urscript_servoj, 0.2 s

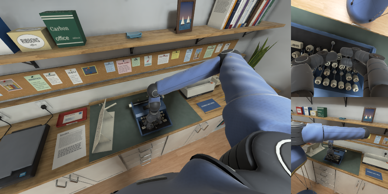R joints 86 48 -115 128 -69 -19 64, 519 -236 73, -1 0 -100, -23 97 0, 6, tips 0 -16 158, 15 11 159, -15 14 160. Torso joints 821. Base. Head -20 45. Camera 133 -35 839, 66 -24 -71, -34 -94 0
servoj([1.5090, 0.8320, -2.0079, 2.2342, -1.2123, -0.3245, 1.1236])
rq_move(244)
set_thumb([0.000, -0.016, 0.158])
set_index([0.015, 0.011, 0.159])
set_middle([-0.015, 0.014, 0.160])
set_torso([0.821])
set_base([0.000, 0.000, 0.0000])
set_head([-0.3482, 0.7846])

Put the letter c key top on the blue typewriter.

servoj([1.5085, 0.8323, -2.0080, 2.2341, -1.2120, -0.3255, 1.1236])
rq_move(251)
set_thumb([0.000, -0.014, 0.157])
set_middle([-0.015, 0.011, 0.159])
set_base([0.000, 0.000, -0.0005])
set_head([-0.3467, 0.7843])
